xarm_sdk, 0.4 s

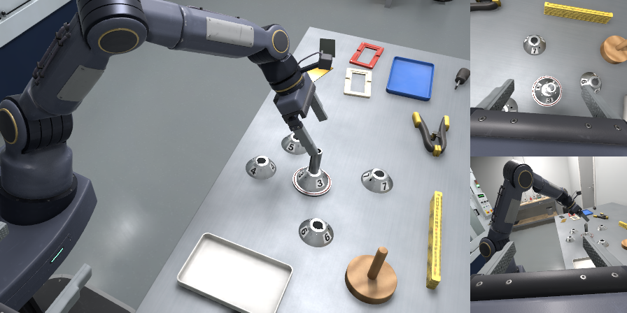R 386 -63 332, -10 99 -7, 98 9 -16, 110. L 549 505 152, 56 7 -83, 18 -98 4, 110. Camera 727 -214 798, -33 62 -71, 88 47 1
right.set_servo_cartesian([385.6, -62.7, 331.7, -114.3, -80.2, 29.6])
right.set_gripper_position(850)
left.set_servo_cartesian([548.5, 504.9, 152.3, 177.2, -34.0, 12.2])
left.set_gripper_position(850)

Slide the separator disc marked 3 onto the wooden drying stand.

right.set_servo_cartesian([385.7, -62.9, 331.5, -114.3, -80.2, 29.7])
left.set_servo_cartesian([564.0, 496.7, 154.5, 180.1, -34.2, 10.4])
